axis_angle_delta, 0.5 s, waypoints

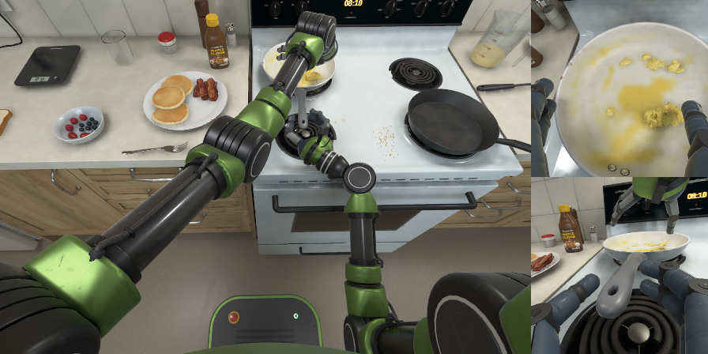R 611 -118 74, 98 20 -2, 20 -98 0, 41, tips 0 -29 146, 12 28 147, -12 28 147. L 843 -134 103, 68 28 -68, 12 -96 -27, 126, tips 0 75 145, 12 -74 147, -12 -74 147. Camera 102 -3 609, 51 -1 -86, -2 -100 0

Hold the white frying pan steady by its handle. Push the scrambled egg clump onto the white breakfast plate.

right position: 0.0 0.0 0.0; rotation: 0.00 0.96 -0.29 0.7; gripper: 2.3; thumb: 0.0 1.0 0.0; index: 0.0 -0.9 0.0; middle: 0.0 -0.9 0.0
left position: 0.8 1.3 -4.5; rotation: -0.68 0.23 -0.70 8.4
